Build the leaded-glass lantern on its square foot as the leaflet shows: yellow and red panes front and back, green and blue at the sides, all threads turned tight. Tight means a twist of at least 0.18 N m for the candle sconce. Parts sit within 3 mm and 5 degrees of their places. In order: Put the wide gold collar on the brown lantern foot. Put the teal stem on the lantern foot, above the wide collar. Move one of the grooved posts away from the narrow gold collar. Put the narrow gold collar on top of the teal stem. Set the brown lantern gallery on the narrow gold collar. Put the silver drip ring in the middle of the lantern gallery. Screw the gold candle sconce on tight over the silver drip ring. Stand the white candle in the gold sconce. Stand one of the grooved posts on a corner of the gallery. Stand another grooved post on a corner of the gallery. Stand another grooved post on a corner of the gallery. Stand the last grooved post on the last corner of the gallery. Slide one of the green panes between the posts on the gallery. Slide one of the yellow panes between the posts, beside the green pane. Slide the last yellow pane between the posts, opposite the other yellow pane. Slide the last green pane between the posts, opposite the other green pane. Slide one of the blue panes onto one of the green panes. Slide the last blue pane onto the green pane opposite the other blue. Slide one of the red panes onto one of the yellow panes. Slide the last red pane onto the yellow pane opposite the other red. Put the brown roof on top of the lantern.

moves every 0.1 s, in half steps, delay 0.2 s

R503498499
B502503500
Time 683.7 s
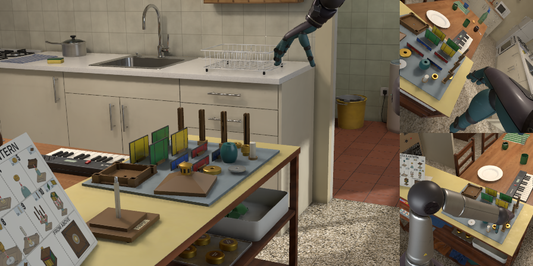C515 R574575736500600500409500542096t515488623i521606624m504606625r487607622l472604602e635465671

B508510499
B517520498
B525530496
B532538495
B537544495
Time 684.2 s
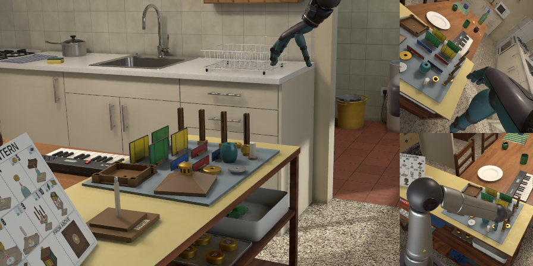C515 R569575733500600500410500543096t515488623i521606624m504606625r487607622l472604602e630465669

B540547495
B541549495
B540548494
B538545495
B534540495
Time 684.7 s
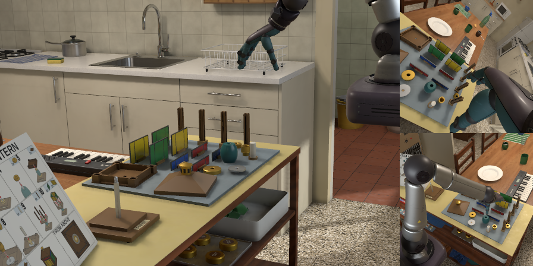C515 R541575722500600500410500544096t515488623i521606624m504606625r487607622l472604602e603465657

B528534496
B521526497
B513516498
hold
hold
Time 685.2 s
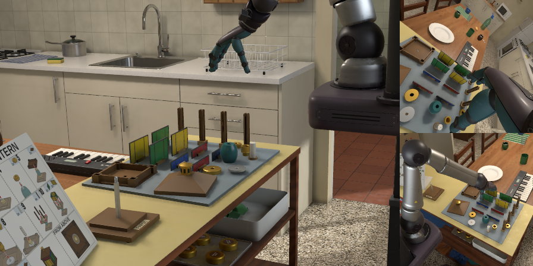C515 R520575713500600500411500546096t515488623i521606624m504606625r487607622l472604602e580465647

hold
hold
hold
hold
hold
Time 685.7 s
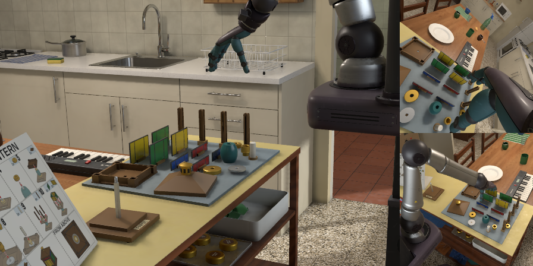C515 R520575713500600500411500546096t515488623i521606624m504606625r487607622l472604602e578465646

hold
R503500499
R503510499e500510500
R503526499e500528500
R503546499e499544502
R503558499e497552505
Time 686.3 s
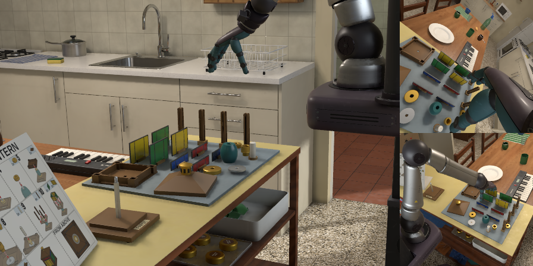C515 R520576713500600500411500546096t515488623i521606624m504606625r487607622l472604602e578465646

R501558498e499552506
R501554498e500550504
R501548498e500548500
R503540499e501548494
R503526499e503538490
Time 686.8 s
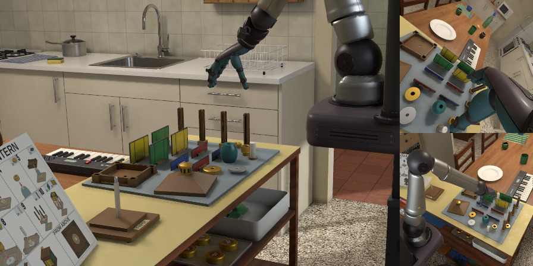C515 R520589713500600500411500546096t515488623i521606624m504606625r487607622l472604602e577476647

hold
hold
hold
hold
hold
Rm500498500
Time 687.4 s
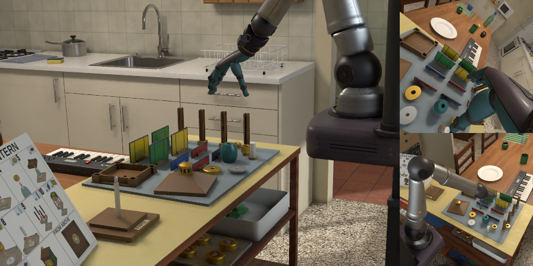C515 R520593713500600500411500546096t515488623i521606624m504606625r487607622l472604602e578483646

Ri498500500m500481499r500489501l500498501
Ri496500500m500456485r500458494l502476507
Ri495500500m502444462r502436467l506446496
Rm502458456r503448447l507438468
Ri498500500m502482468r502476456l504462454
Rl502488462
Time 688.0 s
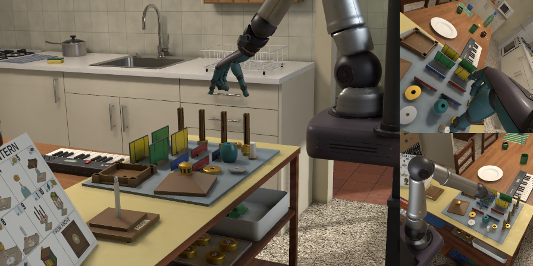C515 R520593713500600500411500546076t515488623i517605624m505553600r488551604l476564606e578483646

Rm500499494l500500484
Rt500501500i500499500m500500496r500501495l501500494
R499502490496508503500t500511501i500489501
R491506479493520505500t500514501i500488501m500500498
R485514469488530509500t500515501i500485501r500500499
